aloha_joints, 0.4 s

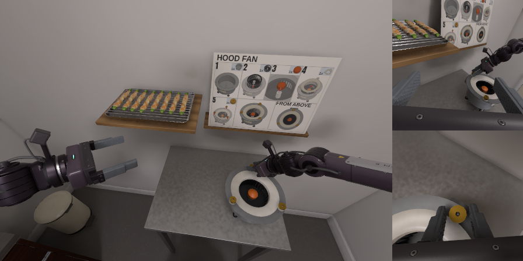R joints 91 67 -125 105 -22 -9 -93, 530 -262 160, 49 30 -82, 54 -84 1, 34. L joints -19 34 45 141 -72 18 -110, 393 194 447, 56 -80 -22, -79 -60 14, 110. Torso joints 920. Base. Head 0 44. Camera 136 0 775, 72 0 -70, 0 -100 0
[-0.330, 0.598, 0.788, 2.457, -1.250, 0.313, -1.926, 1.00, 1.587, 1.171, -2.179, 1.830, -0.375, -0.150, -1.615, 0.31, 0.920, 0.000, 0.000, 0.000, 0.005, 0.768]

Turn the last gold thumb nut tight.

[-0.328, 0.600, 0.790, 2.459, -1.250, 0.313, -1.923, 1.00, 1.582, 1.119, -2.147, 1.637, -0.464, 0.263, -2.043, 0.31, 0.919, 0.000, 0.000, 0.000, 0.005, 0.768]
